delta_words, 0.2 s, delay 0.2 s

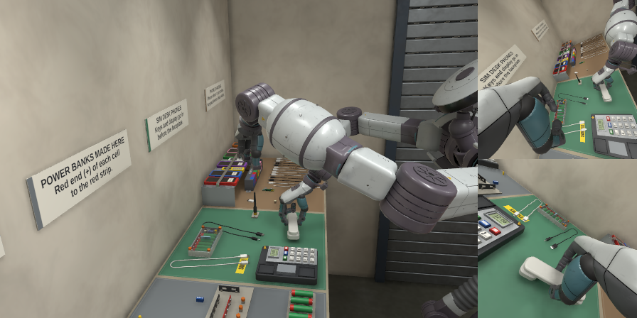R 185 724 1382, 1 100 1, -99 0 12, 18, tips 21 30 153, 23 83 154, 8 54 80. L 21 390 1101, 0 100 0, 31 0 -95, 10, tips 24 -37 133, 26 -80 136, 9 -55 93. Base. Camera 773, -1 31 95, 100 4 0

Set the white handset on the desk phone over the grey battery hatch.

R left 17 up 49 near 82 tipnear 1 ccw 22 close 14t502518496i502483495m500502498 L right 0t500500500i500500500m500500500 B500500500
